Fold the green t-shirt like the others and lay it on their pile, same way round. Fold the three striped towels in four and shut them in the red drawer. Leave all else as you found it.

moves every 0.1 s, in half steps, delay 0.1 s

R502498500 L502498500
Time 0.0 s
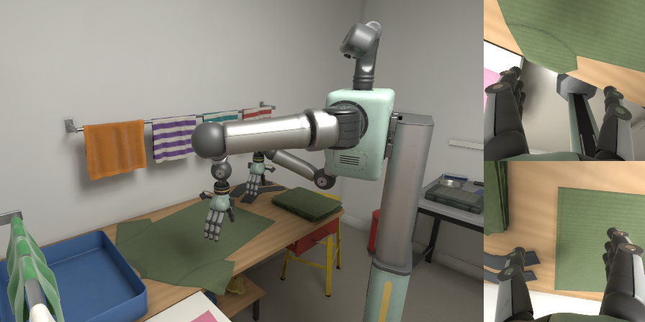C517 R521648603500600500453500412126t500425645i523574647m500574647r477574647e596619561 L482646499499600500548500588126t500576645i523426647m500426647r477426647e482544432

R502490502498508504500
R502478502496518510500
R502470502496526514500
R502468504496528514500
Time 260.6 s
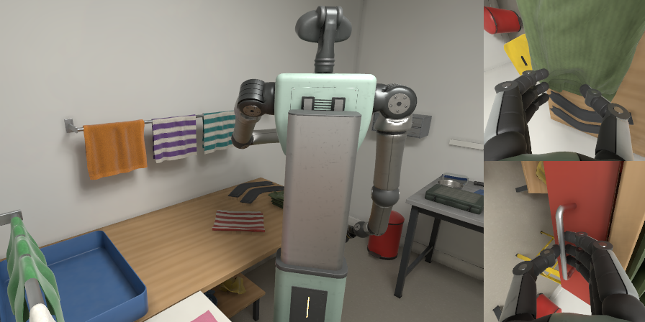C517 R611713588445557561462418543003t500487644i523507646m500507646r477507646e636611501 L581649645520592534426537444050t500534645i523467647m500467647r477467647e500578584

R510496486
R514496482
R520496478
R524496474
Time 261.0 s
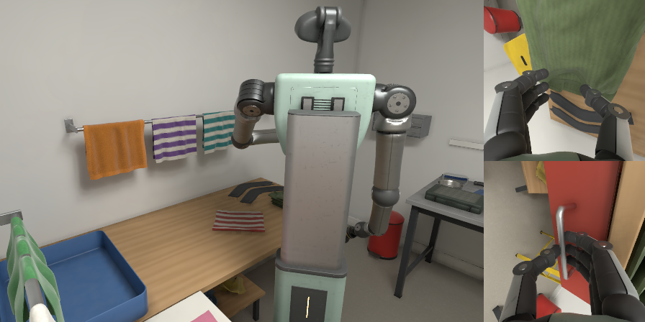C517 R611712587445557561462418542003t500487644i523508646m500508647r477508646e636611500 L581649645520592533426537444050t500534645i523467647m500467647r477467647e500578584

R528496468
R530496466
R534496464
R534496462
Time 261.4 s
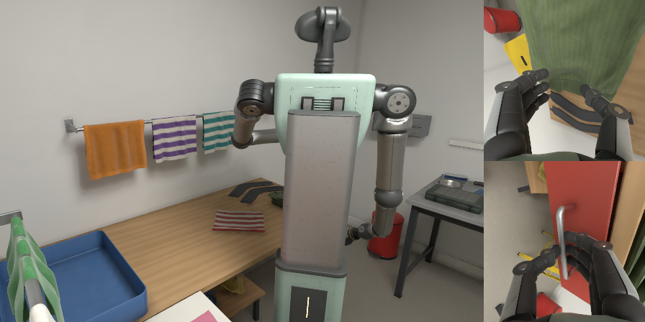C517 R615712583445557561462418542003t500487644i523508646m500508647r477508646e638611498 L581649645520592533426537444050t500534645i523467647m500467647r477467647e500578584

R537496460
R539496457
R541496455
R543496453
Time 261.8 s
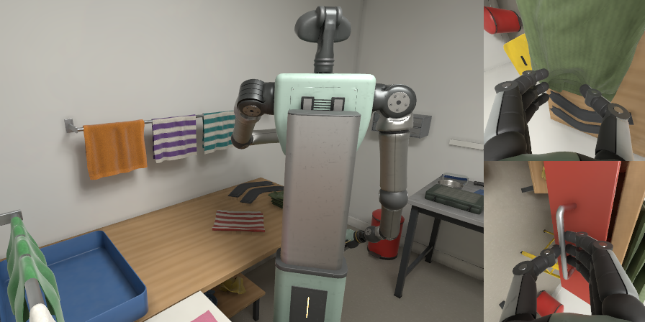C517 R620712577445557561462418542003t500487644i523508646m500508647r477508646e640611494 L581649645520592533426537444050t500534645i523467647m500467647r477467647e500578584

R545496451
R545496453
R545496453
R545496453
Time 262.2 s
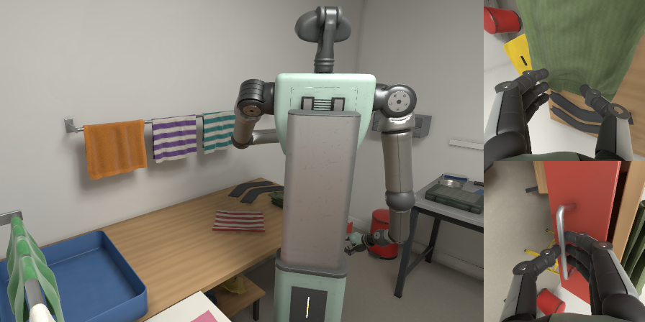C517 R627713570445557561462418542003t500487644i523508646m500508647r477508646e644610490 L581649645520592533426537444050t500534645i523467647m500467647r477467647e500578584

R545496453
R545496453
R545496455
R545496453e522492490
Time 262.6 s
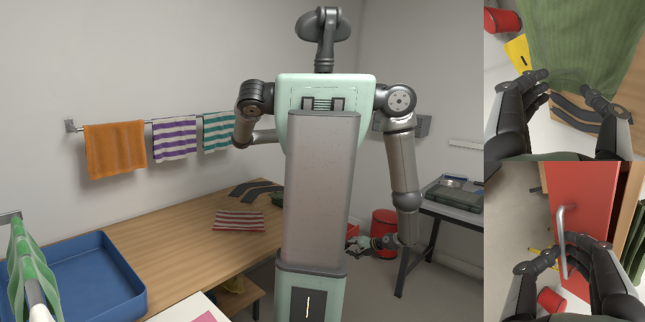C517 R633713562445557561462418542003t500487644i523508646m500508647r477508646e648609486 L581649645520592533426537444050t500534645i523467647m500467647r477467647e500578584

R545496455e520494492
R542496461e522494492
R532496472e518494492
hold
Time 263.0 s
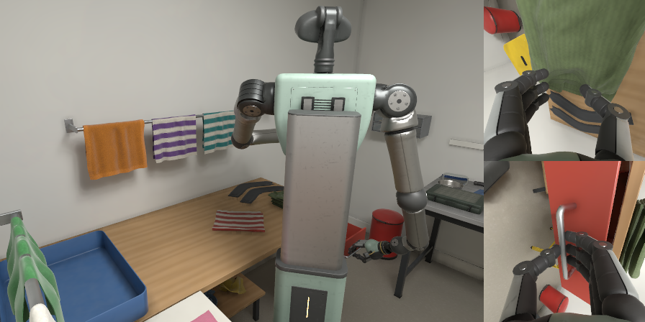C517 R639713556445557561462418542003t500487644i523508646m500508647r477508646e652608485 L581649645520592533426537444050t500534645i523467647m500467647r477467647e500578584

hold
hold
R522496482
R528496474
R528496476
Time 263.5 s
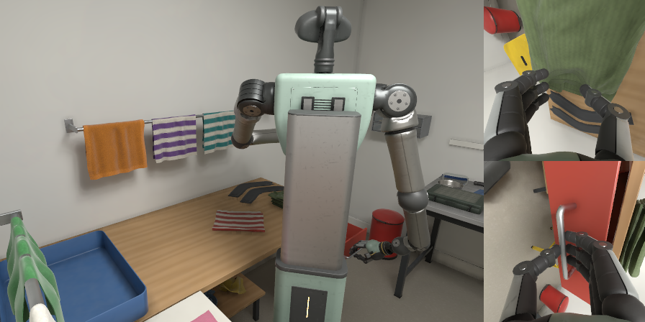C517 R640713555445557561462418542003t500487644i523508646m500508647r477508646e653608485 L581649645520592533426537444050t500534645i523467647m500467647r477467647e500578584

hold
hold
hold
R522496482
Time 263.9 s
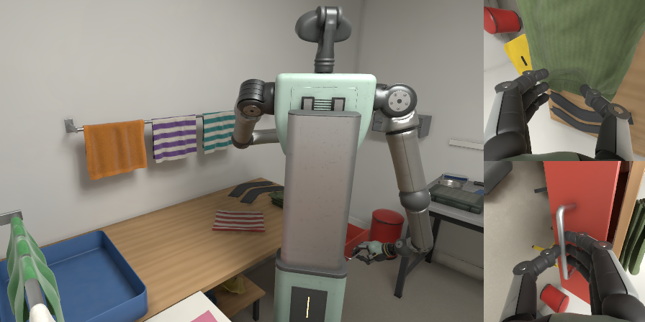C517 R641713553445557561462418542003t500487644i523508646m500508647r477508646e654607484 L581649645520592534426537444050t500534645i523467647m500467647r477467647e500578584

R530496474
R536496468
R536496468
R528496476
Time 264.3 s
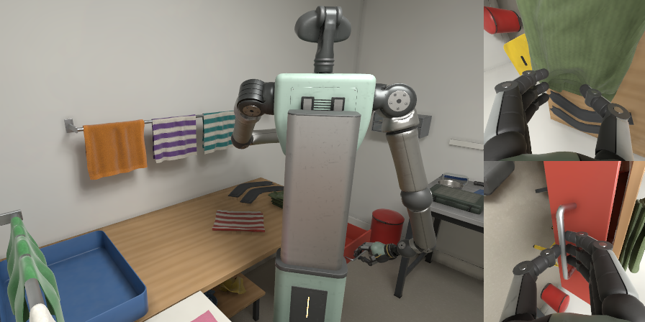C517 R644713550445557561462418542003t500487644i523508646m500508647r477508646e656607484 L581649645520592533426537444050t500534645i523467647m500467647r477467647e500578584

hold
hold
R524496482
R532496474
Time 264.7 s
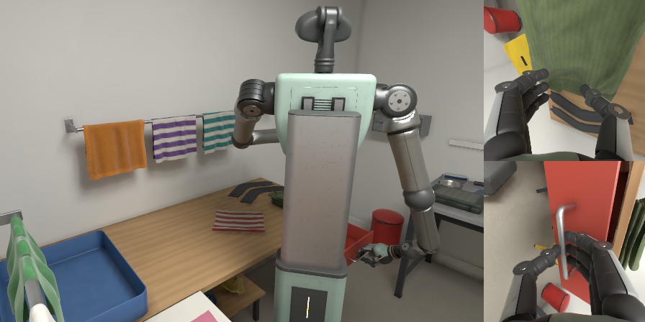C517 R646713548445557561462418542003t500487644i523508646m500508647r477508646e657606484 L581649645520592533426537444050t500534645i523467647m500467647r477467647e500578584

R536496468
R536496470
R528496478
hold
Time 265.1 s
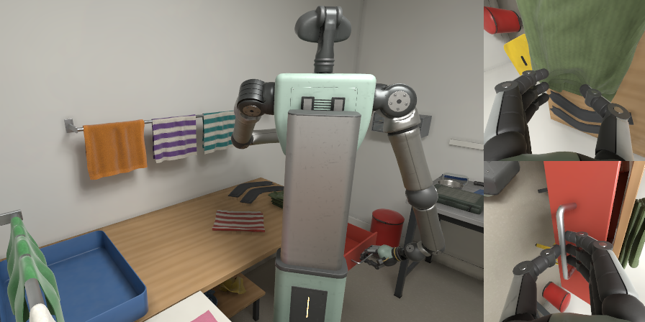C517 R649713544445557561462418542003t500487644i523508646m500508647r477508646e660605486 L581649645520592534426537444050t500534645i523467647m500467647r477467647e500578584

R516496490
hold
hold
R522496482
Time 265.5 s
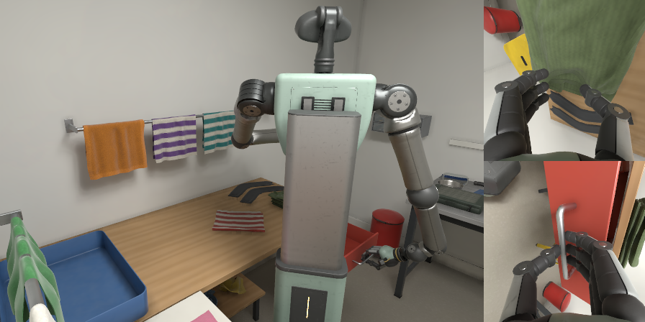C517 R650713544445557561462418542003t500487644i523508646m500508647r477508646e661605486 L581649645520592533426537444050t500534645i523467647m500467647r477467647e500578584

R530496476
R534496472
R534496472
R528496478
